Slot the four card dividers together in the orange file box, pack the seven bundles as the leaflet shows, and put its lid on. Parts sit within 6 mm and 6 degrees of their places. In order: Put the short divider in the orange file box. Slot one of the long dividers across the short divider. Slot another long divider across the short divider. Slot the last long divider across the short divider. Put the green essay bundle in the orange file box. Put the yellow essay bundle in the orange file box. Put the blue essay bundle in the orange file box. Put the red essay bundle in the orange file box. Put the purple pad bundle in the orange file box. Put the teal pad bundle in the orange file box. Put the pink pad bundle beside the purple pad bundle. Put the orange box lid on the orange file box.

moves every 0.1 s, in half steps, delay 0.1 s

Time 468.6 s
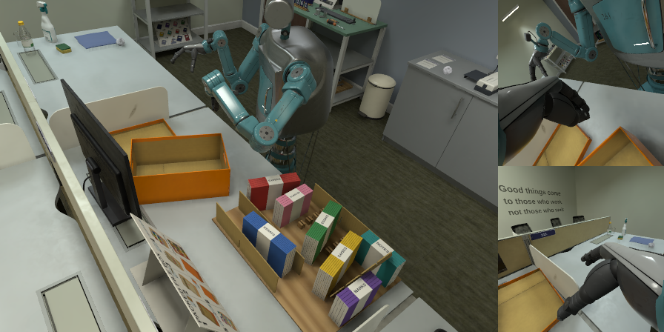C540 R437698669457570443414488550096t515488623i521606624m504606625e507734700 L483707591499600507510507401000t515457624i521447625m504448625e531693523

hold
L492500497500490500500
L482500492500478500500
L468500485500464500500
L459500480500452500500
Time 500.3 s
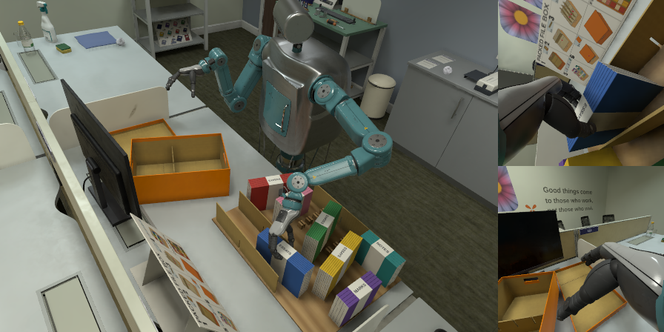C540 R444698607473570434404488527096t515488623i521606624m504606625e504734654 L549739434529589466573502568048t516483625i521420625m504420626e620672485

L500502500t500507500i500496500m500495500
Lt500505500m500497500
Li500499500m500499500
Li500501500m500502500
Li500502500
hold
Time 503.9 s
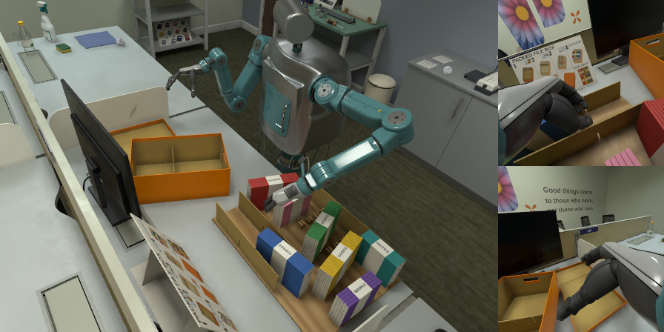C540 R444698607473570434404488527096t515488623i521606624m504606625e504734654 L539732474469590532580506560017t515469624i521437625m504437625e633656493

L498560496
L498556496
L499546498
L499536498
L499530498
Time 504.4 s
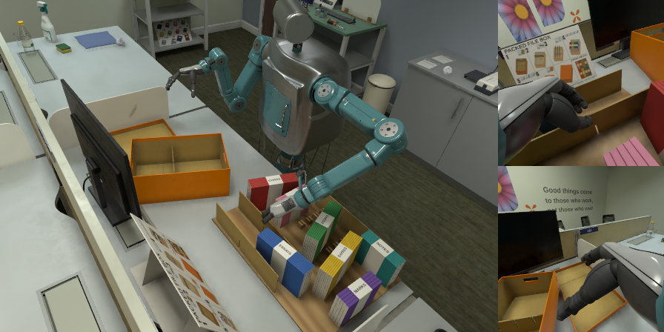C540 R444698607473570434404488527096t515488623i521606624m504606625e504734654 L539745473468589532580507560017t515469624i521437625m504437625e630662490

L499526498t500497500i500501500m500502500
L501524497t500497499m500501500
L499520498t500492498i500503499m500502499
L500512500t499500500i500500501m500499500
Lt500496500i500502500m500501500
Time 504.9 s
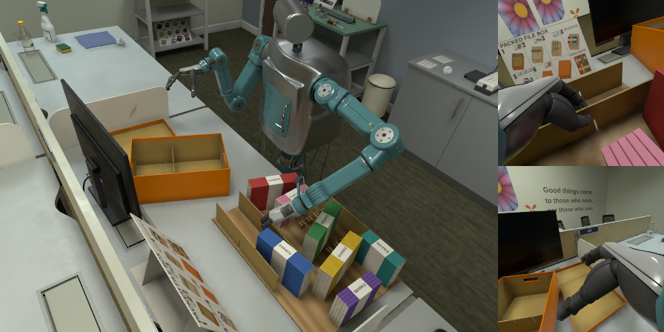C540 R444698607473570434404488527096t515488623i521606624m504606625e504734654 L539751473468590531579507560011t515464623i521439625m504438624e627666488

Lt501493498i499504499m500503500
Lt500500501i500502500m500501501
Lt500499501i500503501m500504501
Lm500504500
Lt500497500i500505500m500506500
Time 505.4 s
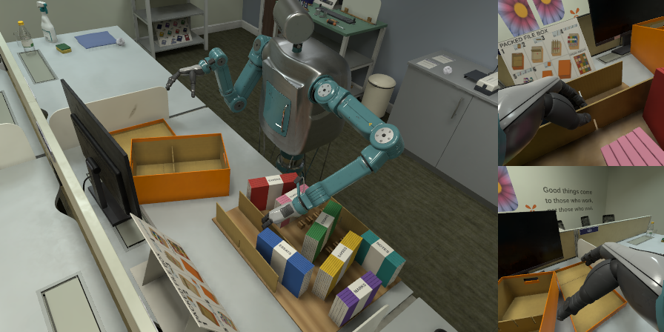C540 R444698607473570434404488527096t515488623i521606624m504606625e504734654 L539751473469590531579507560006t515463624i521442626m504442626e627666488

Lt500495500i500507500m500506500
Lm500505500
Lt500498499i500502499m500501499
Lt500492497i499505497m500502498
Lt501486495i499507496m500503498
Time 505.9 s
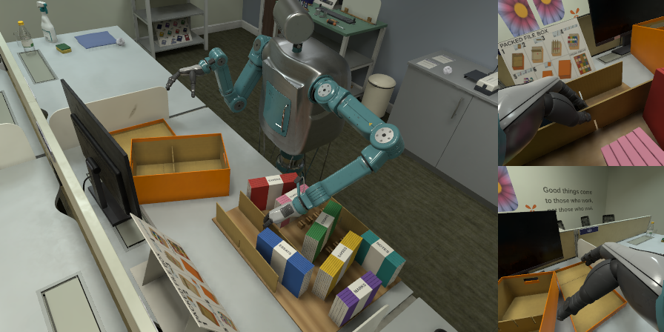C540 R444698607473570434404488527096t515488623i521606624m504606625e504734654 L539751473469590531579507560001t515462625i521446626m504446626e627666488

Lt501485494i499509496m500504498
Lm500505498
Li499510496
hold
hold
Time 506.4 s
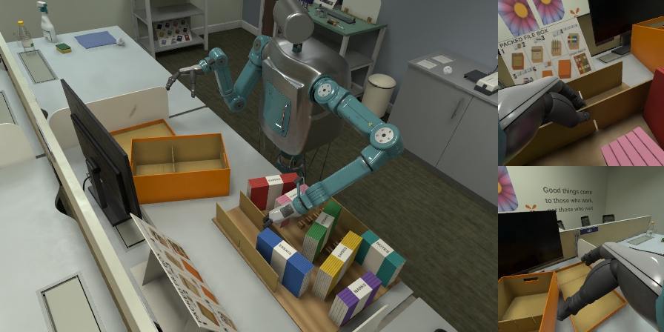C540 R444698607473570434404488527096t515488623i521606624m504606625e504734654 L539751473469590531579507560000t515459624i520446625m504446625e627666488

L500488500
L500470500
L500446500
L499424498
L500412500
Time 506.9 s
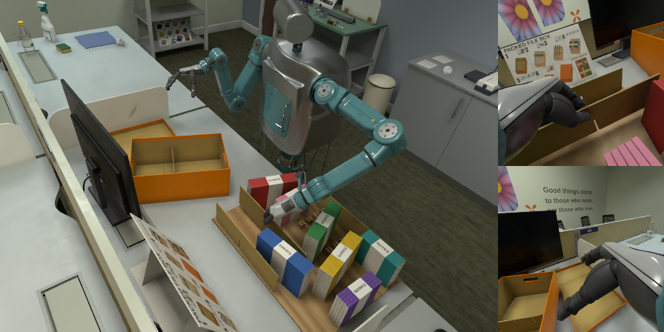C540 R444698607473570434404488527096t515488623i521606624m504606625e504734654 L539741473469590531579507560000t515459624i520446625m504446625e631660490

L498408501
L498410501
L498410501
L496410502500498500500
L486418503e512484512
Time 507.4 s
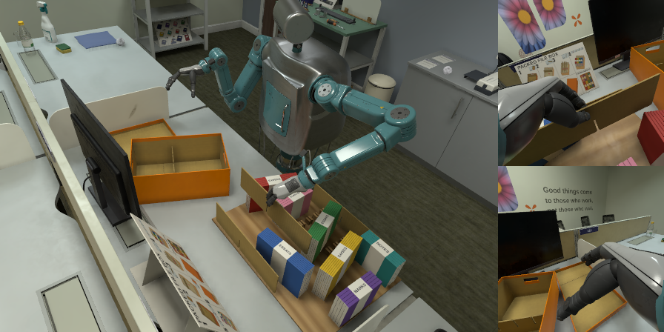C540 R444698607473570434404488527096t515488623i521606624m504606625e504734654 L539716473468590531579507561000t515459624i520446625m504446625e637650496

L454442510500494500500e487504490
L420470516502488499500e459534465
L393492525502484499500
L379500526501480502500
L375500528499478503500
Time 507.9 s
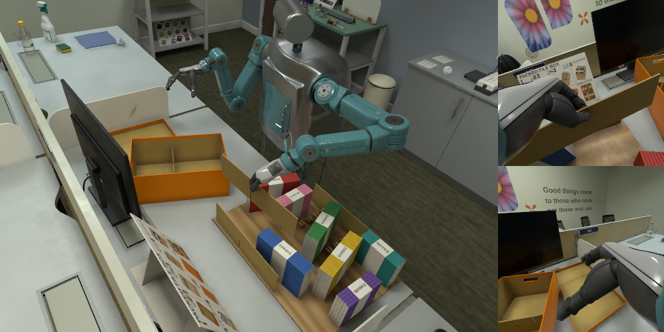C540 R444698607473570434404488527096t515488623i521606624m504606625e504734654 L520708477467590529574506567000t515459624i520446625m504446625e629657490

L374500530499478503500
L377502538498478501500e357596483
L381502547498476501500
L382502555498476501500
L385504563500474500500
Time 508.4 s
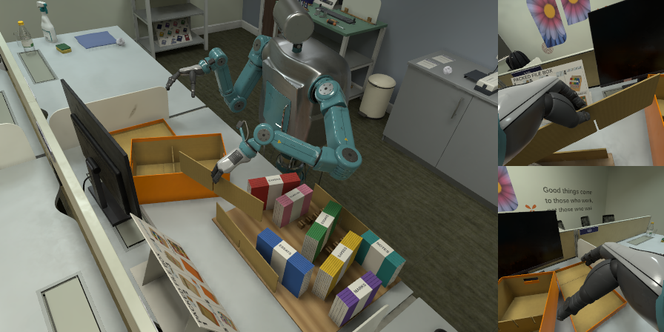C540 R444698607473570434404488527096t515488623i521606624m504606625e504734654 L488708486460589521558506581000t515459624i520446625m504446625e595685483

L391506571500474500500
L397506580498472501500
L404504587498472501500e365506567
L412504597497470499500e372496579
L424504605497470499500e383494589
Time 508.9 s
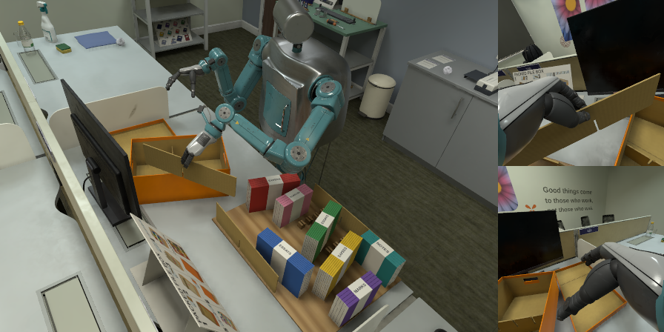C540 R444698607473570434404488527096t515488623i521606624m504606625e504734654 L460709506456589511535506594000t515459624i520446625m504446625e557693495

L438504612498470501500e396494599
L457504617498468501500e411494604
L472504622500470500500e424492609
L485504615500474500500e441488602
L493502598500476500500e455474584
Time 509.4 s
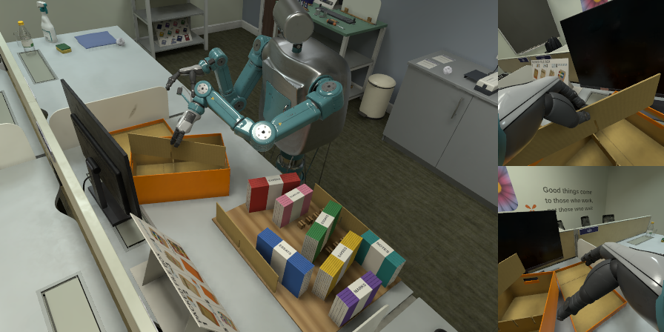C540 R444698607473570434404488527096t515488623i521606624m504606625e504734654 L447710536456590498507506600000t515459624i520446625m504446625e530691521

L496502569498484501500e468468554
L497500540500490500500e482472529
L499500518e491482510
Le496488502
L500500500
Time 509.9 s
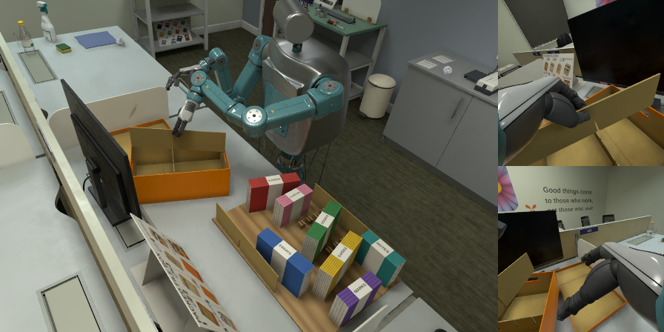C540 R444698607473570434404488527096t515488623i521606624m504606625e504734654 L446710549456590492496507600000t515459624i520446625m504446625e522684535

hold
hold
hold
hold
L498508505497500499500
L496516512495502498500e496494510
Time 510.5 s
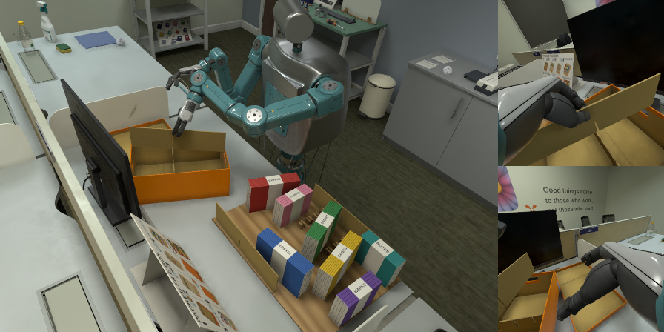C540 R444698607473570434404488527096t515488623i521606624m504606625e504734654 L446710549456590492496506600000t515459624i520446625m504446625e522684535

L495522515495502498500e493488509
L496524510495502498500e494488507
L496532506e498494505
L499538503e500498500
L501540502e499500498
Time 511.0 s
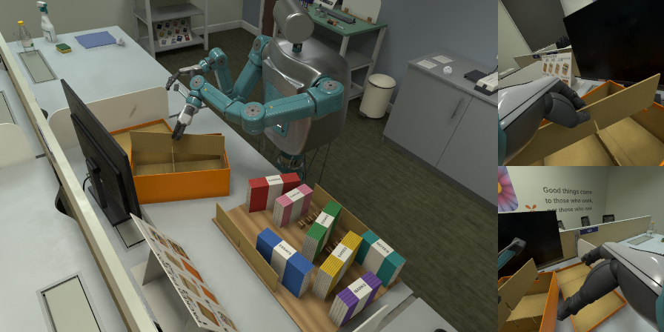C540 R444698607473570434404488527096t515488623i521606624m504606625e504734654 L445718552458590489497511599000t515459624i520446625m504446625e521682537

L500540500e500500500
L499534498500498500500e500500504
L502528499500494500500e499502509
L502522499500490500500e496504517
L500518500500486500500
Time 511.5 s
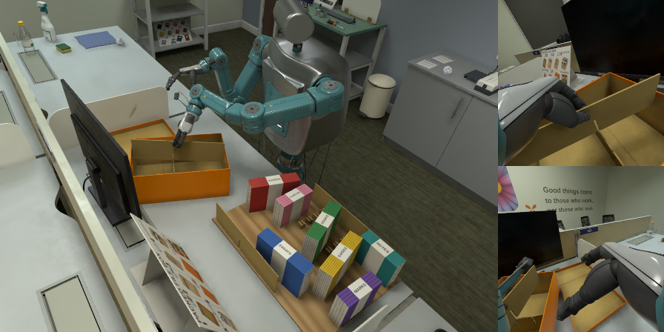C540 R444698607473570434404488527096t515488623i521606624m504606625e504734654 L445728551458590487493511599000t515459624i520446625m504446625e521683539

L500516500500482500500
L500518500500480500500
L500522500500484500500
L500524500500490500500t500487495i500510496m501506497
L500524500
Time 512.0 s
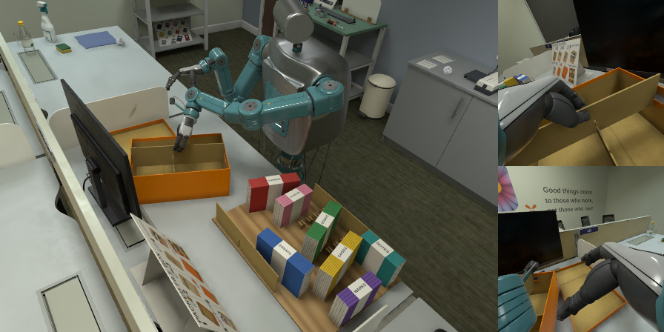C540 R444698607473570434404488527096t515488623i521606624m504606625e504734654 L445732551460590482480510597000t515459624i520446625m504446625e520685546

L500522500
L500512500
L500504500
hold
hold
hold
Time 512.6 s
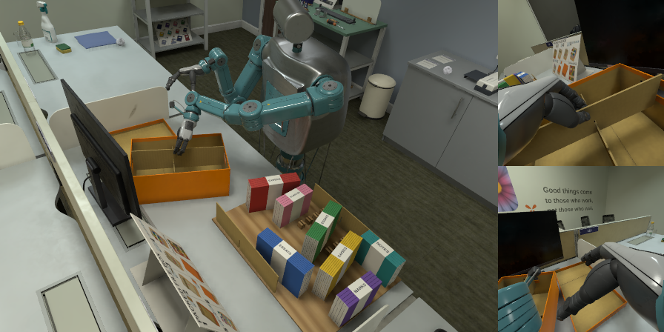C540 R444698607473570434404488527096t515488623i521606624m504606625e504734654 L445736551461590482479511597000t515460624i521446625m504446625e520687548

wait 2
L500502496501498502500
L501506491501496502500
L502508488
L502510490502498499500
L502512495502498499500
L501514497
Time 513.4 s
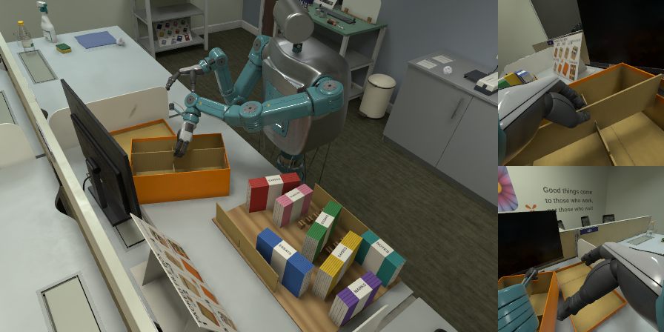C540 R444698607473570434404488527096t515488623i521606624m504606625e504734654 L446738549460590482477510597000t515460624i521446625m504446625e521688547

L500516500
L498518501t501487495
L500520500
L500524500
L500530500
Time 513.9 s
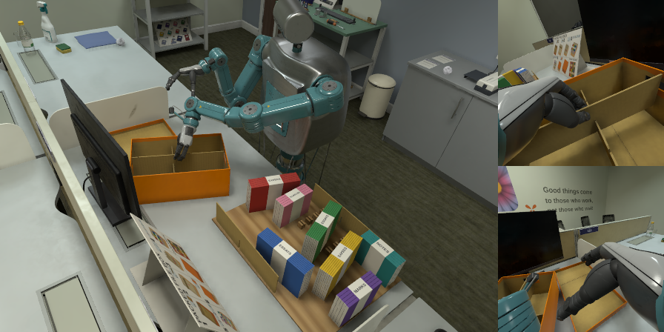C540 R444698607473570434404488527096t515488623i521606624m504606625e504734654 L446742549461590482476509597000t515460624i521446625m504446625e521690549

L500530500
L500530500
L500526500
L500520500
L500514500
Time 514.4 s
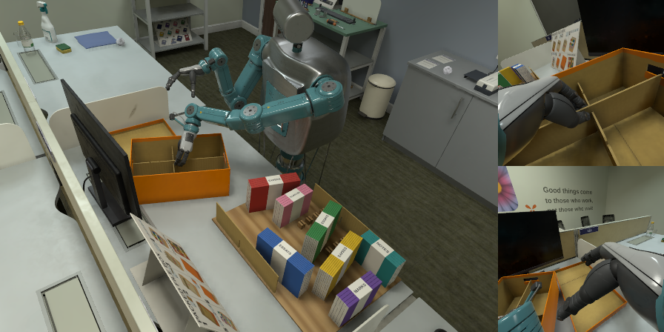C540 R444698607473570434404488527096t515488623i521606624m504606625e504734654 L446750549461590482476509597000t515460624i521446625m504446625e522693553

L500512500
L500510500
L500506500
hold
hold
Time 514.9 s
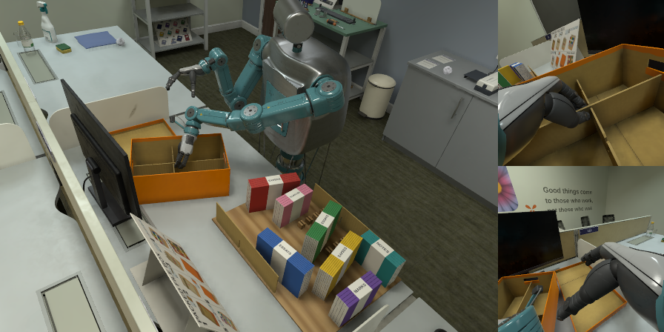C540 R444698607473570434404488527096t515488623i521606624m504606625e504734654 L446753549460590481476509597000t515460624i521446625m504446625e523694555

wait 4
L500500500
hold
hold
hold
Lt501492498i500506498m500503499
Lt500499500i500501500m500501500
Lt500501500i500499500m500499500
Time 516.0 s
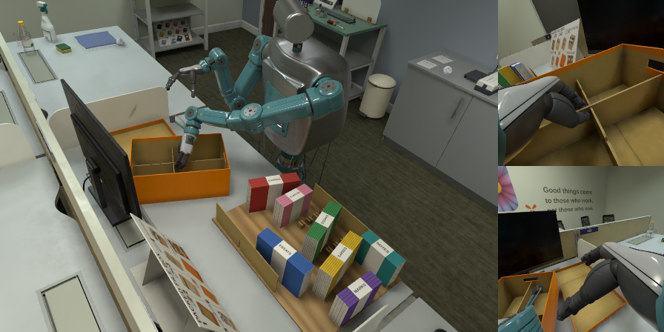C540 R444698607473570434404488527096t515488623i521606624m504606625e504734654 L446753549461590482476509597000t515460624i521446625m504446625e523694554

Lt500501500i500498500m500498500
Lt500502499m500498499
Lt500502500i500497500m500497500
Lt500504500i500496500m500496500
Lt500503500
hold
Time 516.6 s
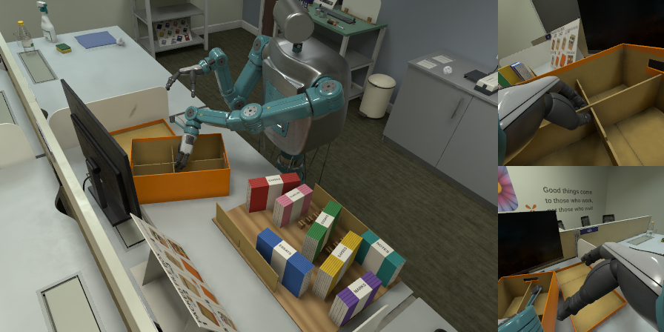C540 R444698607473570434404488527096t515488623i521606624m504606625e504734654 L446753549461590482476509597008t515464624i521442626m504441625e523694555

Lt500502500
hold
hold
L500488500
L500472500
L499448498
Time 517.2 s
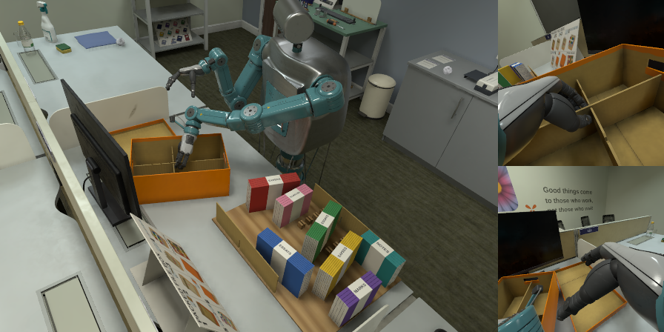C540 R444698607473570434404488527096t515488623i521606624m504606625e504734654 L446752549461590482476509597011t515466624i521440626m504440625e523694554

L499426498
L499412498
L502412495t500503500i500497500m500497500
L517428473499508498500e503466429
L537448448501518497500i500497500m500497500e518466387
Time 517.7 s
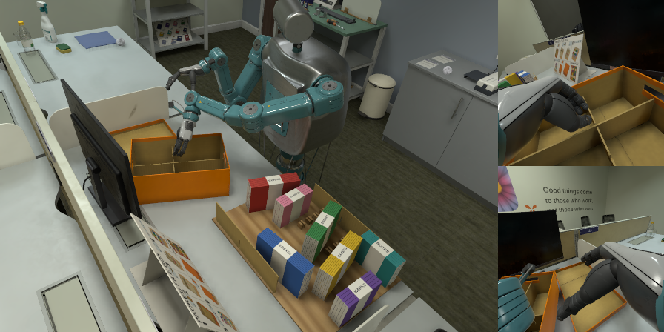C540 R444698607473570434404488527096t515488623i521606624m504606625e504734654 L446732548460590482476509597012t515467624i521440626m504440625e521687545

L560470419502528495500e544474354
L574484402501534491500e570484345
L580492395501536491500e590486352
L582496395502536490500e607484365
L582498395501536491500e620480381
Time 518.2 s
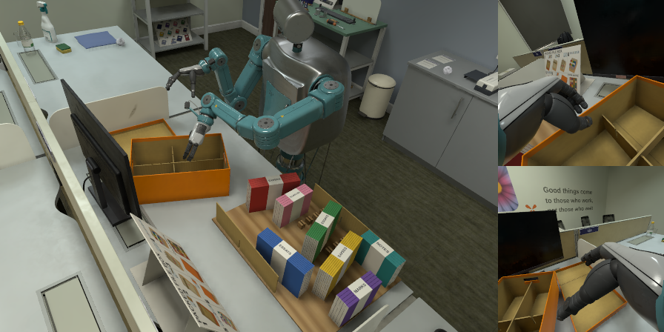C540 R444698607473570434404488527096t515488623i521606624m504606625e504734654 L461724528461592492502510600017t515469624i521437626m504437625e535680509

L580498395501536491500e632484400
L580500395501536491500e643488417
L580502395499538492500e648484434
L580504395499538492500e650478453
L578502396499536492500e644474471
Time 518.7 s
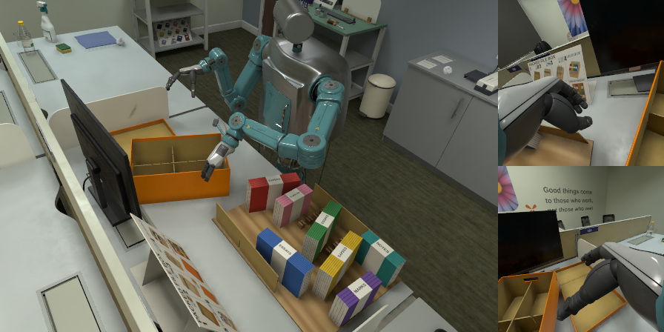C540 R444698607473570434404488527096t515488623i521606624m504606625e504734654 L483723501467594504536509593017t515469624i521437626m504437625e571676484

L578504396497536493500
L578508396497536493500
L578510396498536494500
L578512401498536494500
L573510409496534495500
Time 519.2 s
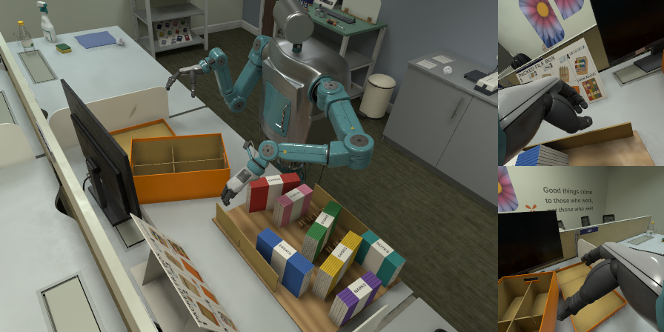C540 R444698607473570434404488527096t515488623i521606624m504606625e504734654 L504725473476596512565507575017t515469624i521437626m504437625e605670481

L560510421497530497500
L542508444497520497500
L524504469497512497500
L512502486499506498500
hold
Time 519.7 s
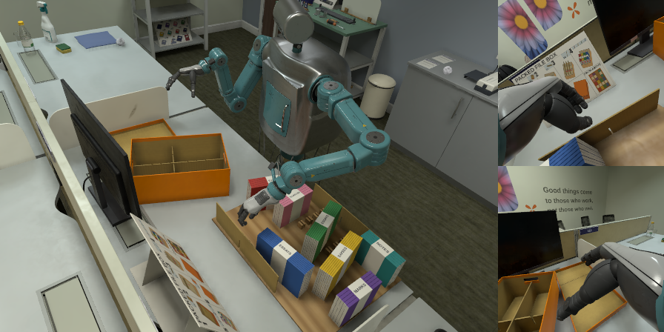C540 R444698607473570434404488527096t515488623i521606624m504606625e504734654 L519727455482597514581507559017t515469624i521437626m504437625e616669484

hold
L500500500
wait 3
L497510499
L497522499
L497540499499502498500
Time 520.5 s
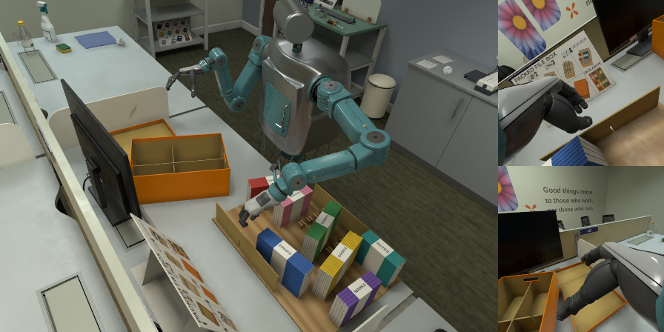C540 R444698607473570434404488527096t515488623i521606624m504606625e504734654 L519728455482597514581507558017t515469624i521437626m504437625e616669484

L497554497
L497558497
L497554497498500501500
L497544497
L497536499e486504497
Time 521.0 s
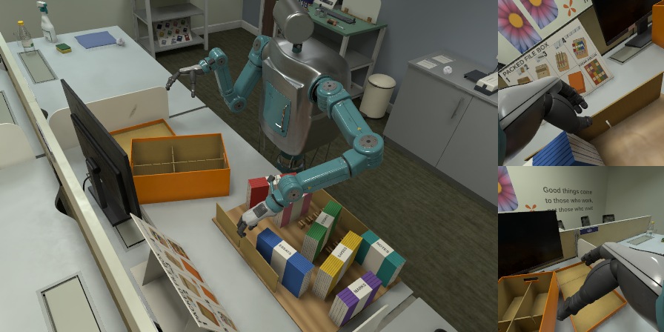C540 R444698607473570434404488527096t515488623i521606624m504606625e504734654 L518741454483598514582507557017t515469624i521437626m504437625e612672483

L499528498
L499524498t500498501i500503500m500503500
L500526500t501498500i500503500m500501500
L500522500t501493498i500506498m500503499
L500512500t500498499i500502499m500501499
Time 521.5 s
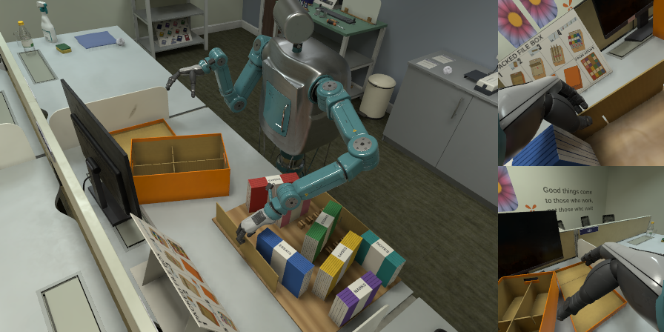C540 R444698607473570434404488527096t515488623i521606624m504606625e504734654 L518749454483598513582507557015t515468625i521439626m504438625e608674482

Lt500500501i500499500m500501500
Li500498501
Lt500501501i500500501m500501501
Lt500495500i500504500m500504500
Lt500494500i500505500m500505500
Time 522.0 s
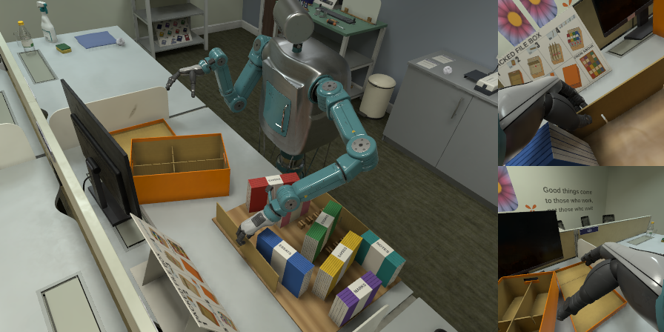C540 R444698607473570434404488527096t515488623i521606624m504606625e504734654 L518751454483598513582507557012t515467625i521440625m504439625e608674482

Lt500494500i500506500m500505500
Lt500494500i500505500m500505500
Lt500497500i500506500m500505500
Lt500495498i500503499m500501499
Lt501490496i499506497m500502498
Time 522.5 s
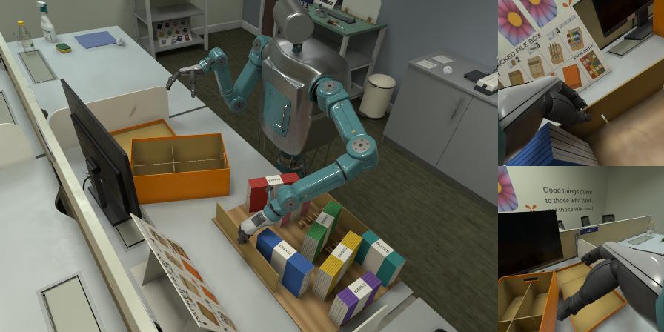C540 R444698607473570434404488527096t515488623i521606624m504606625e504734654 L518750454483598513582507557000t515462626i522446627m504446626e608674482

Lt501484494i499508496m500503498
Lt502482493i499507495m500503498
Li499506496
Li499507496
Lt502485495i499509496m501504498
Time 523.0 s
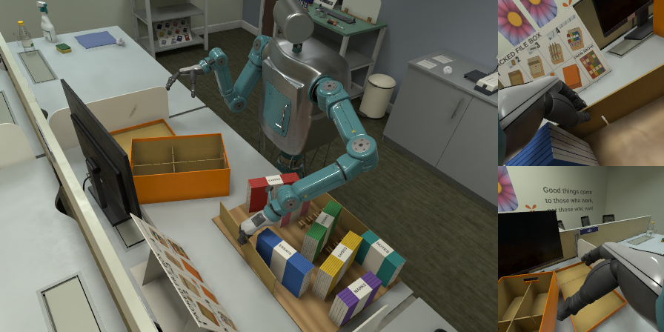C540 R444698607473570434404488527096t515488623i521606624m504606625e504734654 L518751454483598513582507557000t515459624i521446626m504445625e608674482

hold
hold
L500488500
L500470500
L499446498
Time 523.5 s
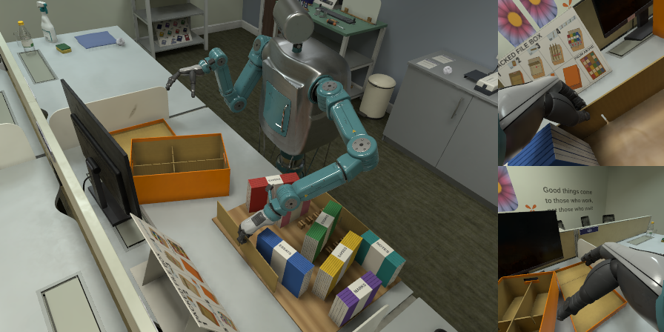C540 R444698607473570434404488527096t515488623i521606624m504606625e504734654 L518749454483598513582507557000t515459624i520446626m505445625e608674482

L500426500
L500414500
L500412500
L498410501
L498410501
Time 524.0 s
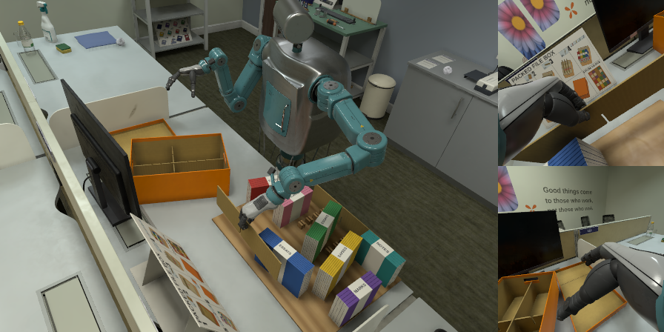C540 R444698607473570434404488527096t515488623i521606624m504606625e504734654 L518728453483598513582507557000t515459624i520446626m505445625e613669483

L499412503
L494418507500498500500
L475440530500490500500
L452464557502480499500
L433486579500472500500e449492486
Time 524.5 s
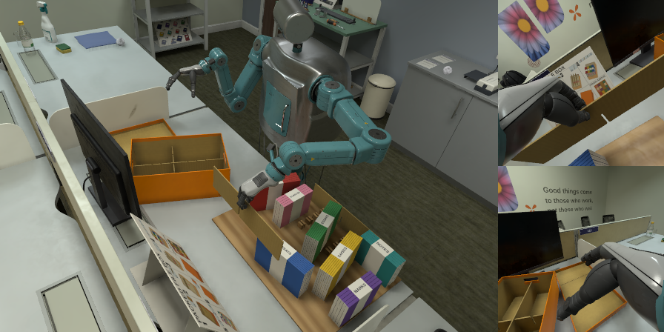C540 R444698607473570434404488527096t515488623i521606624m504606625e504734654 L512708460482598512577506563000t515459624i520446626m505445625e612666483

L423498592500468500500
L419502598500466500500
L419504598500466500500
L419504598501466502500
L420504600501466502500
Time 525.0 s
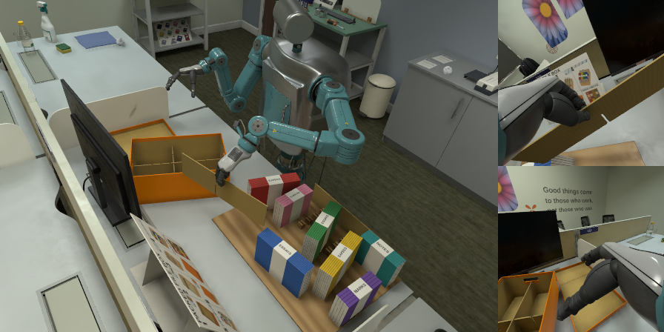C540 R444698607473570434404488527096t515488623i521606624m504606625e504734654 L494708483480598507557506582000t515459624i520446626m505445625e592666480

L420504600500466500500e352498535
L419502598500466500500e354496550
L418502599498466501500e357498568
L420504600498466501500e362502585
L420504600500466500500e373502600
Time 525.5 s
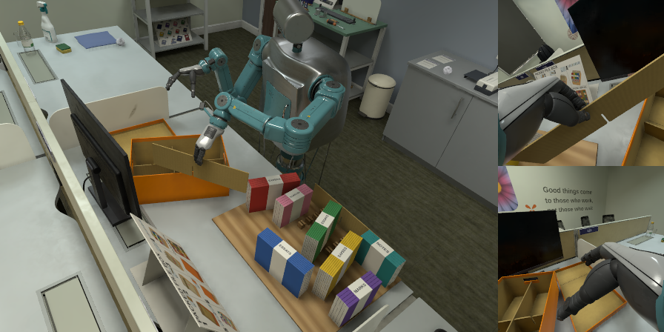C540 R444698607473570434404488527096t515488623i521606624m504606625e504734654 L470709511478598499525507596000t515459624i520446626m505445625e547666495

L422504599500468500500e386504612
L429502590500470500500e407504614
L441502576499476503500e429502605
L457502552499484503500
L474502530501490502500
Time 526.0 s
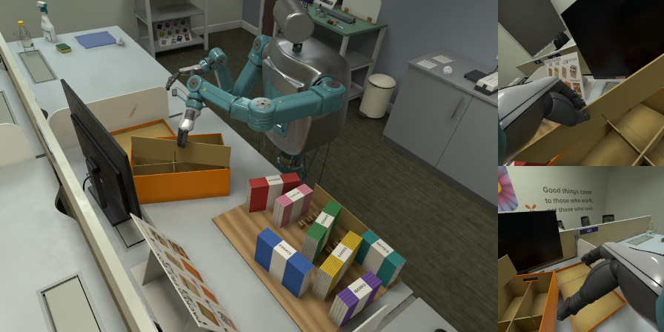C540 R444698607473570434404488527096t515488623i521606624m504606625e504734654 L453710532479598494502507600000t515459624i520446626m505445625e527666519

L488500514t502487495i500511496
L496500506
L498500501498500501500
L500500500
hold
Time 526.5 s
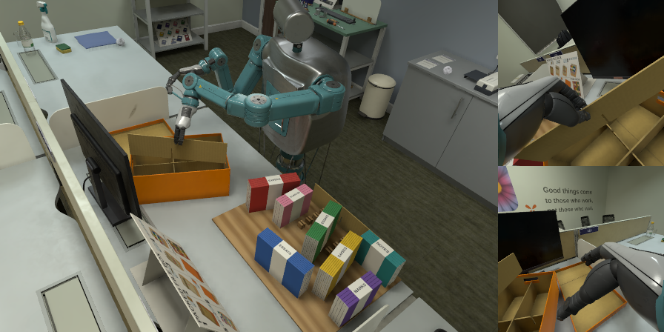C540 R444698607473570434404488527096t515488623i521606624m504606625e504734654 L451710534479598493498507600000t515459624i521446626m505445625e523667526

hold
hold
L500508500501498497500
L502518499501496493500
L502526499501496493500
L502532499
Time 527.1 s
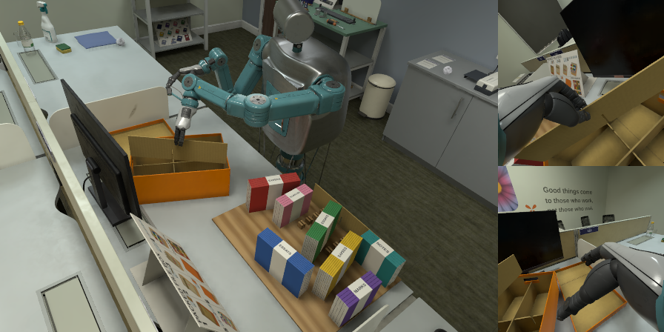C540 R444698607473570434404488527096t515488623i521606624m504606625e504734654 L451712534482598493497506600000t515459624i521446626m505445625e523668527

L501536497
L499538498
L500540500
L501538502
L500532500500496500500
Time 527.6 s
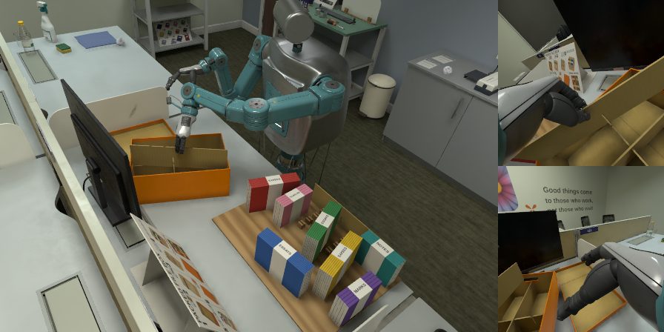C540 R444698607473570434404488527096t515488623i521606624m504606625e504734654 L451721534483598493496506600000t515459624i521446626m505445625e523673528

L500524500500494500500
L501520502500490500500
L501518502500486500500
L500516500500482500500
L500516500500480500500
